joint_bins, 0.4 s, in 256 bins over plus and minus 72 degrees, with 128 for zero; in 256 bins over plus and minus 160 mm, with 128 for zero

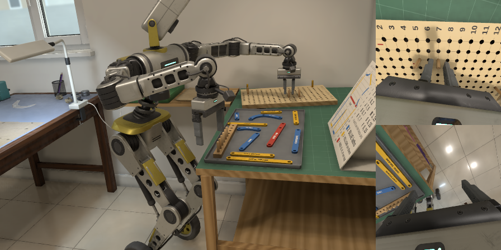R joints 89 53 -76 87 89 -103 33, 490 -310 163, 0 0 -100, 0 -100 0, 110. L joints 74 77 -77 70 -92 86 -81, 414 566 56, 0 0 -100, -96 -29 0, 26. Torso joints 310. Base. Camera 1038 -1152 564, -56 75 -34, 82 57 -9

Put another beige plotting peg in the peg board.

128 128 128 128 128 128 128 255 131 132 132 154 128 136 149 59 128 128 128 128
